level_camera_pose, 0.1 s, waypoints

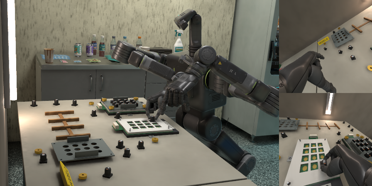R 95 525 1607, -8 89 -45, -98 0 18, 6, tips 16 33 124, 15 63 125, 7 45 63, -10 43 56, -22 42 51. L 153 382 1261, 0 100 0, 83 0 55, 72, tips 15 12 123, 16 -105 124, 7 -44 75, -10 -40 66, -22 -39 60. Base. Camera 568, 2 25 97, 100 -6 0
R524631652492589455402500518006t500500500i500500500m500500500r500500500l500500500 L538595565500600500583500555072t500500500i500500500m500500500r500500500l500500500 B500500500

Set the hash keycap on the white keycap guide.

R524632652492589455402500518000t500502499i501497499 Ll501501500 B500499500
